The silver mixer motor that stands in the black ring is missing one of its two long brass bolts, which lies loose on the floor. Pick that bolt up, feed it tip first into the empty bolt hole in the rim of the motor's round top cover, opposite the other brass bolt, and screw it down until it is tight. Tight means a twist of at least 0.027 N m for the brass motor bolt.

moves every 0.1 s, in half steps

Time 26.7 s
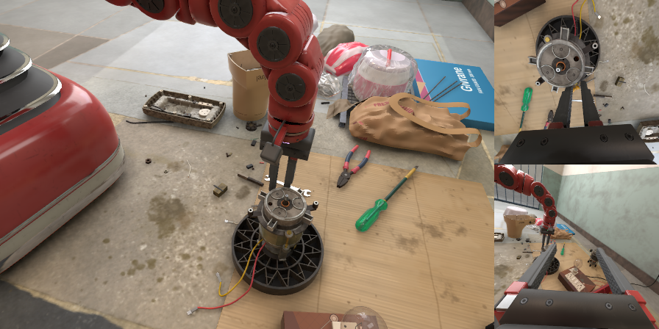C544 R477544254576507564564479426080e394514239 L522607345500600500405500533015e478521361

L499498498
hold
hold
L498498501498454500500
L496498501498408500500
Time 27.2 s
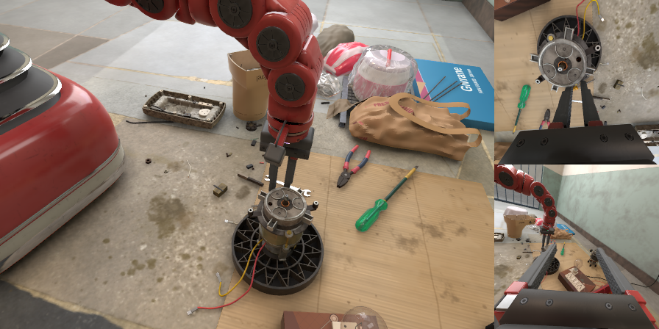C544 R477544254576507564564479426080e394514239 L521607345500600500402500518015e478521361

L495498503500378500500
L494498500500380500500
L492498500500410502500
L494496499500446500485
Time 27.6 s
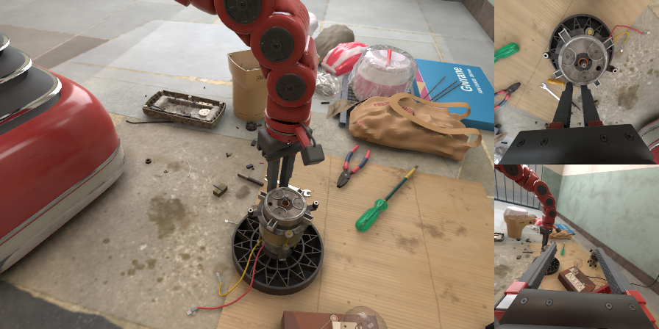C544 R477543254576507564564479426080e394514239 L520607345500600499412499453015e479512356

L498496500502476500500
hold
L500498502500498500500
hold
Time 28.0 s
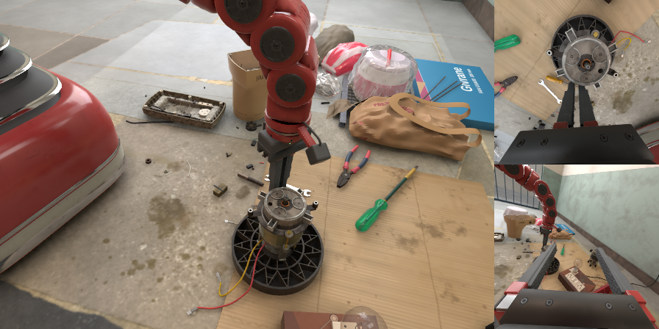C544 R477543254576507564564479426080e394513239 L520607345500600500415500447007e480511355

hold
L498498500500506500500
L501498502500542500500
L503498503500588500500
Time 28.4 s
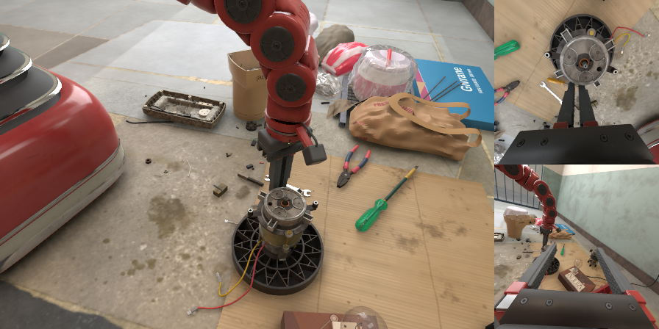C544 R477544254576507564564479426080e394514239 L521607345500600500408500460007e480511355

L506498501500620500500
L506498500500626498500
L504498499498596500500
L502498500498558500510
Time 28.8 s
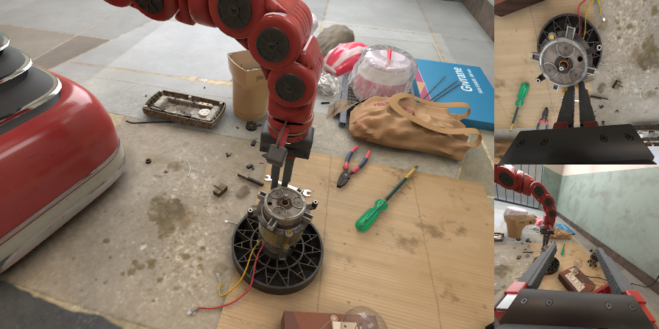C544 R477543254576507564564479426080e394513239 L521607346500600501404499527007e478521361

L502498499498526500508
L500498498498510500500
hold
L498498500498494500500
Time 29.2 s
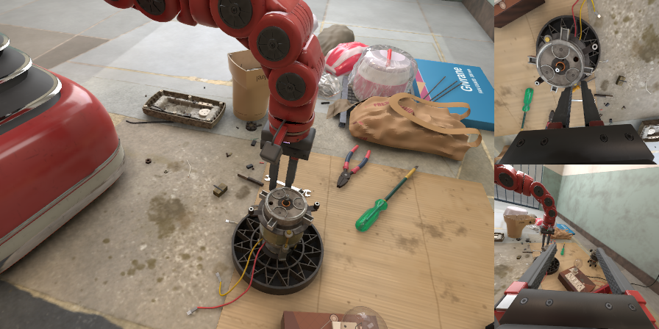C544 R477543254576507564564479426080e394514239 L522607345500600500406500534016e478522362

L496500499498456500500e501490490
L494500500500412500500
L493498502500382500500e511442455
L494496499500376500500
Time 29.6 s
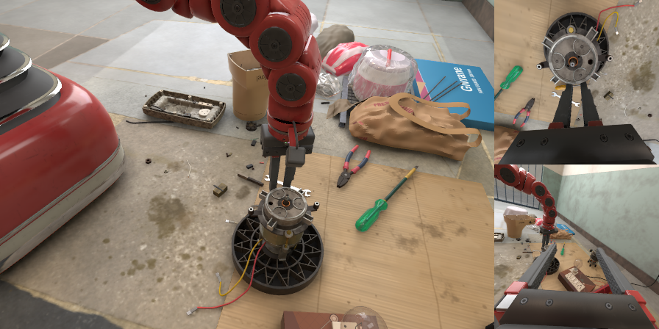C544 R477543254576507564564479426080e394514239 L521607346500600500402500481015e478518359

L490496498500404502500
L494496499500440500485
L498496500500474500500
hold
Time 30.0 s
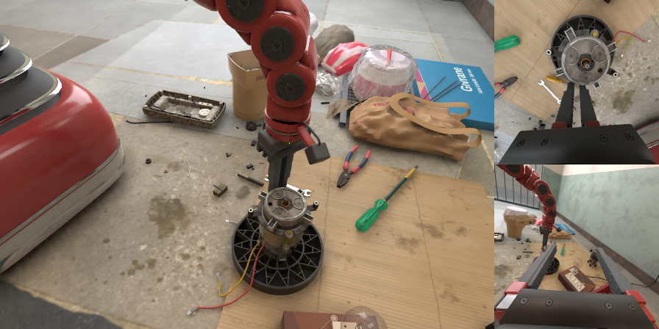C544 R477544254576507564564479426080e394514239 L520607345500600500415500447007e480510355

hold
L500498500500502500500
L501498502500538500500
L505498503500584500500e489538520
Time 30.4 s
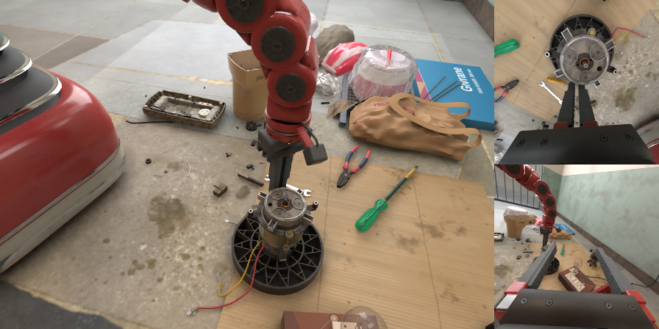C544 R477544254576507564564479426080e394514239 L520607345500600500409500458006e480511355

L508498502500618498500
L508498500499628498500
L502498499498600500500
L500498500498562501510
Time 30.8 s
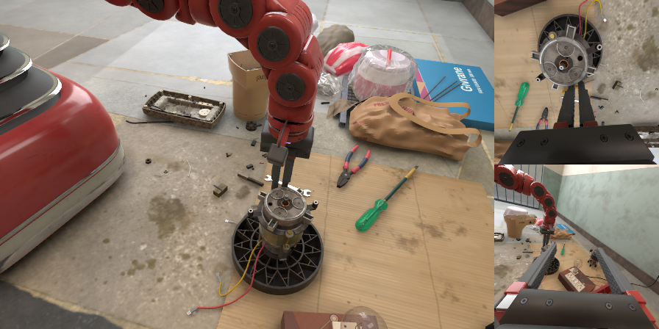C544 R477543254576507564564479426080e394514239 L522607345500600500404500526006e478521361

L500498500498528500509
L500498500
hold
R500496502 L498500500500500500500
hold
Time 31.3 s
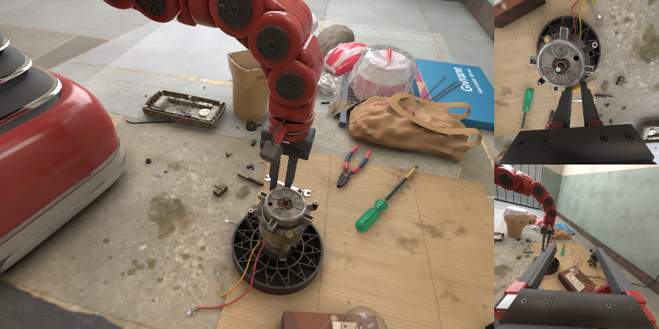C544 R477543254576507564564479426080e394514239 L522607345500600500406500534015e478522362

hold
L496498501500454500500
L495498503500410500500e506462469
L495498503500380500500
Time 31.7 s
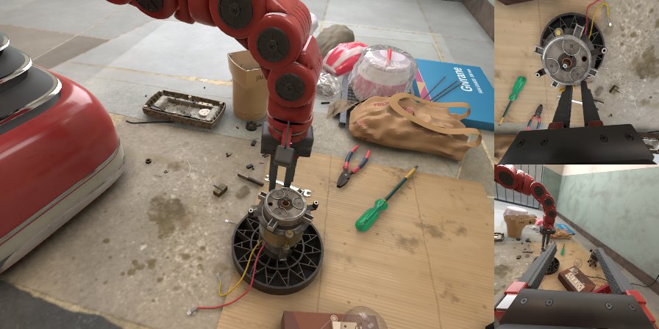C544 R477543254576507564564479426080e394514239 L522607346500600500400500500016e478520361

L492496498500376500500
L490498498500404502500
L495496497500440500485
L499496498500472500500
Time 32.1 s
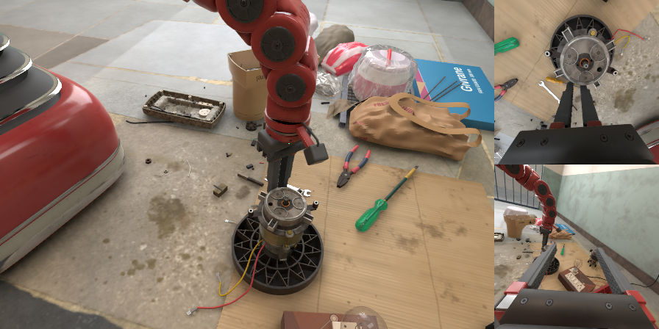C544 R477543254576507564564479426080e394514240 L520607345500600500415500448008e480510355

hold
hold
L501498502500504500500
L503498503500540500500
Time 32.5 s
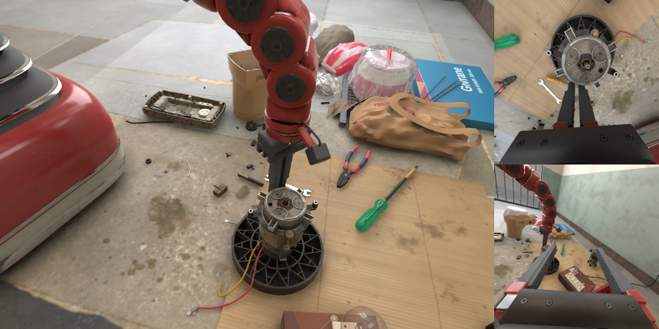C544 R477543254576507564564479426080e394514239 L520607345500600500415500448007e480510355

L505498503500584500500
L507498504500618498500
L508498502500628498500
L504498499498600500500
